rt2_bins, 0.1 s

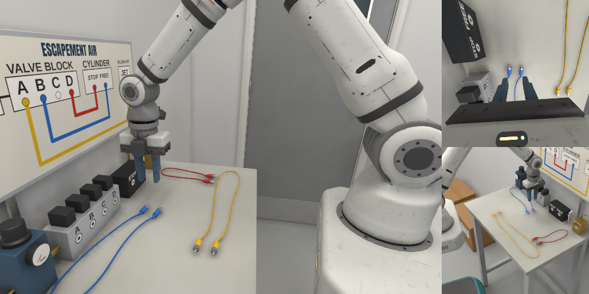R 593 34 109, -1 -3 -100, -98 -22 2, 31. Base. Camera 219 510 418, 33 -88 -36, -93 -36 4

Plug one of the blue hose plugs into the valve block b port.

0 131 131 121 128 129 122 184 128 128 128
